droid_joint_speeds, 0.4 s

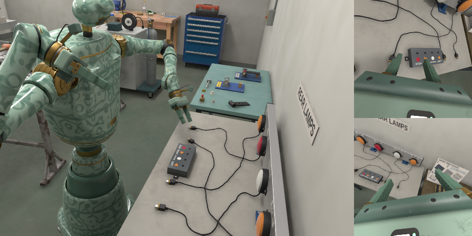R joints 4 75 69 141 -123 115 -34, 336 -376 515, 86 12 -49, 36 -83 43, 110. L joints 88 56 -111 126 41 -47 -84, 470 149 147, 55 -42 -72, -32 -90 28, 56. Torso joints 342. Base. Camera 670 -962 792, -19 85 -49, 97 25 6

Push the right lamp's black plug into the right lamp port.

[0.00, 0.00, 0.00, 0.00, 0.00, 0.00, 0.00, 0.00, 0.47, -0.47, -0.37, -0.40, 1.17, -0.22, -0.51, 0.49, 0.001, 0.000, 0.000, 0.000]
